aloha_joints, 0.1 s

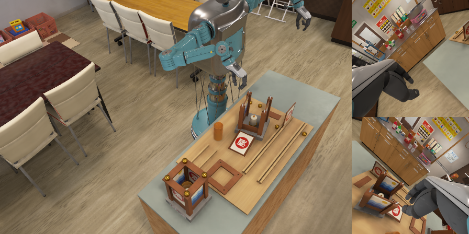R joints 115 89 -95 131 75 -74 44, 401 -359 1156, 0 0 -100, 100 0 0, 16, tips 15 31 124, 21 63 126, 4 62 125. L joints 88 89 -68 131 75 -74 44, 399 362 1153, 0 0 -100, -100 0 0, 10, tips 15 -29 125, 15 -65 125, 7 -43 74. Torso joints 380. Base. Camera 973 -1326 2101, -52 45 -73, 73 68 -10
[1.530, 1.558, -1.182, 2.295, 1.315, -1.299, 0.767, 0.11, 0.015, -0.029, 0.125, 0.015, -0.065, 0.125, 0.007, -0.043, 0.074, 2.001, 1.557, -1.650, 2.293, 1.314, -1.297, 0.769, 0.17, 0.015, 0.031, 0.124, 0.021, 0.063, 0.126, 0.004, 0.062, 0.125, 0.380, 0.000, 0.000, 0.000]

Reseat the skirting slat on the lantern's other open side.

[1.532, 1.552, -1.180, 2.299, 1.312, -1.307, 0.774, 0.11, 0.015, -0.029, 0.125, 0.015, -0.065, 0.126, 0.007, -0.044, 0.074, 2.000, 1.563, -1.651, 2.290, 1.316, -1.292, 0.761, 0.17, 0.015, 0.031, 0.124, 0.021, 0.063, 0.126, 0.004, 0.063, 0.125, 0.380, 0.000, 0.025, 0.000]
